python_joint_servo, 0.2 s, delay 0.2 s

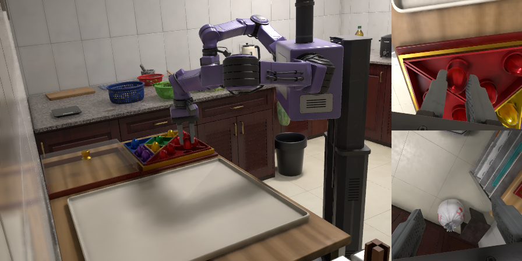R joints 150 61 46 124 85 103 -140, 400 -245 200, 0 0 -100, 36 93 0, 94. L joints 105 41 71 103 -53 -94 10, 492 143 74, 0 0 -100, 98 21 0, 29. Torso joints 727. Base. Camera 348 1365 502, 8 -95 -31, -99 -6 -8
right.servo_j([2.611, 1.061, 0.802, 2.156, 1.480, 1.805, -2.445])
right.gripper.move(0.094)
left.servo_j([1.834, 0.708, 1.234, 1.805, -0.921, -1.635, 0.175])
left.gripper.move(0.029)
torso.move(0.727)
base.move(0.000, 0.000, 0.000)

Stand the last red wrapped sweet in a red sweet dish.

left.servo_j([1.815, 0.706, 1.229, 1.795, -0.945, -1.617, 0.163])
left.gripper.move(0.025)
